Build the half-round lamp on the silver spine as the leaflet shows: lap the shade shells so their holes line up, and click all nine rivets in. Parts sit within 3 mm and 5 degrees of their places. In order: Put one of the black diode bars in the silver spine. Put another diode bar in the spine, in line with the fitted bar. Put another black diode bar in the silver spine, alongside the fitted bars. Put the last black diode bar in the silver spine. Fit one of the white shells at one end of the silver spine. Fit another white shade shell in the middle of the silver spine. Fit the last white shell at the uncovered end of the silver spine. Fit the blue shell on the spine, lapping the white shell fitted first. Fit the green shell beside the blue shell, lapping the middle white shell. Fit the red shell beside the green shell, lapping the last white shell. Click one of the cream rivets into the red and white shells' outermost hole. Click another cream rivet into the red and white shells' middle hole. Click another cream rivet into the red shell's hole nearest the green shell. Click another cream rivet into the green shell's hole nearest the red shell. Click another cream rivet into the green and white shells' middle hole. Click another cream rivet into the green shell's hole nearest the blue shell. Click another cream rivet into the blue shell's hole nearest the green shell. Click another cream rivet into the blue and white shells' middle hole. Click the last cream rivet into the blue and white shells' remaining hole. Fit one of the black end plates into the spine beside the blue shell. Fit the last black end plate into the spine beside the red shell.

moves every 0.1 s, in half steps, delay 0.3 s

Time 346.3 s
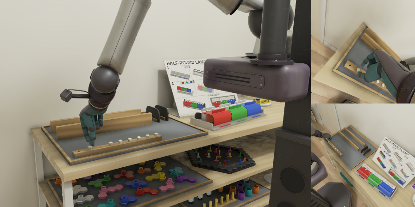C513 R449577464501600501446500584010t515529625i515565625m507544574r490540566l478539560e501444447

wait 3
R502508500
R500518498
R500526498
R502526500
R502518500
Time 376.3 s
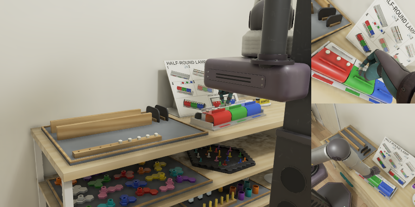C513 R582567571500600500436500577001t515535625i516559625m506544565r490542557l478541552e606434517

hold
hold
R499498496
R497498494
Rt502507498r500501500
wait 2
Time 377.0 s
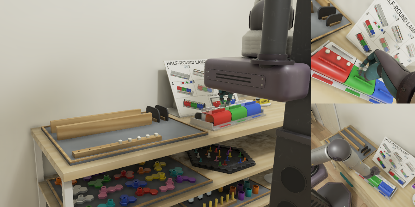C513 R582567571500600500436500577001t515535625i516559625m506544565r490542557l478541552e606434517

R500498498
hold
hold
hold
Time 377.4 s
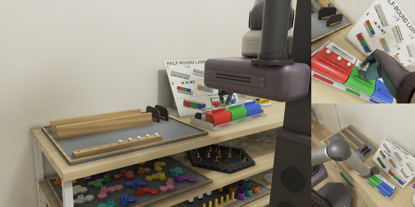C513 R581567570500600500436500577001t516535625i516559625m506544565r490542557l478541552e606434517

hold
Rt499507498
hold
hold
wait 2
